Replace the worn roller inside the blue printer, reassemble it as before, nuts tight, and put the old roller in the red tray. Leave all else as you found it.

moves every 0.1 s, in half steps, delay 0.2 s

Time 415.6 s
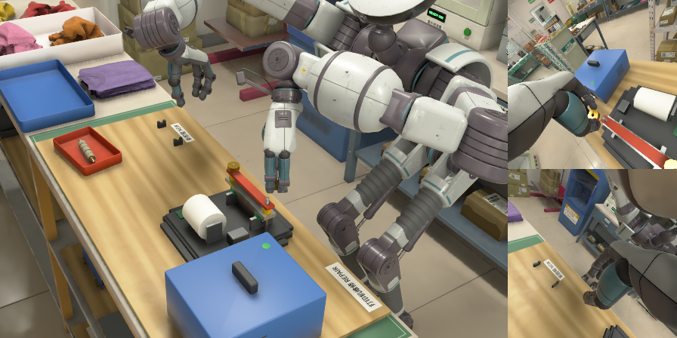C535 R467687601500600500563500577041t522527653i530588655m506589654e472626684 L519695521500600500499500600020t522464653i530422655m505427654e614645486

L496518499t501488497i500508498m501504499
Lt501490498i500507498
L500500500
Lm500504498
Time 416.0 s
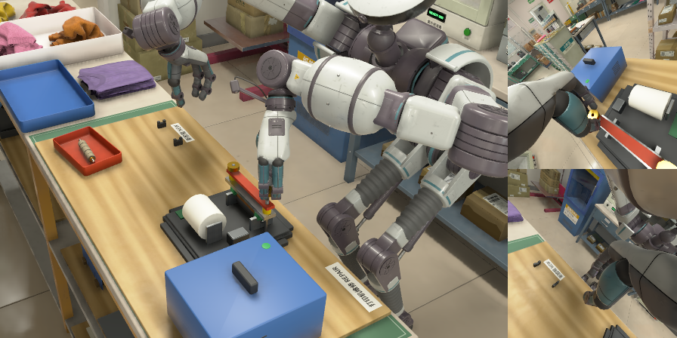C535 R467687601500600500563500577041t522527653i530588655m506589654e472626684 L516700521500600500499500600019t521464653i530422654m506427654e612644487

hold
hold
L500502500
L500506500
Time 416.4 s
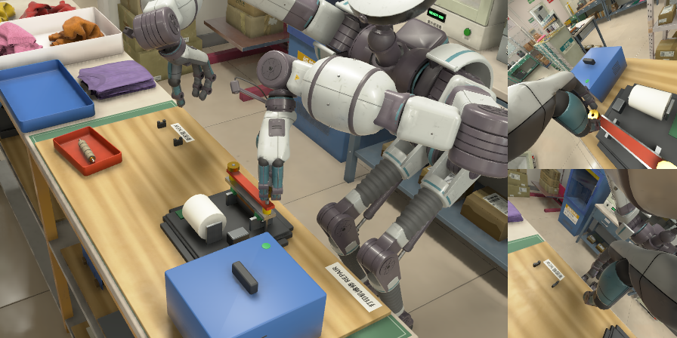C535 R467687601500600500563500577041t522527653i530588655m506589654e472626684 L516700521500600500499500600020t522465653i530422655m506427654e612644487

L500510500
L500512500
L500512500
L500512500
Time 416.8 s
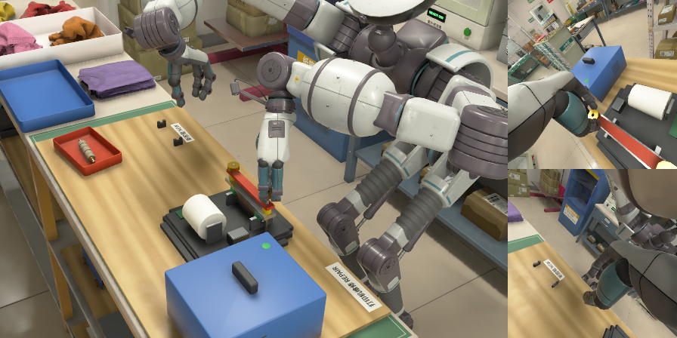C535 R467687601500600500563500577041t522527653i530588655m506589654e472626684 L516701521500600500499500600020t522465653i530422655m506427654e612645487

L500512500
L500510500
L500510500
Lt501487497i499508498
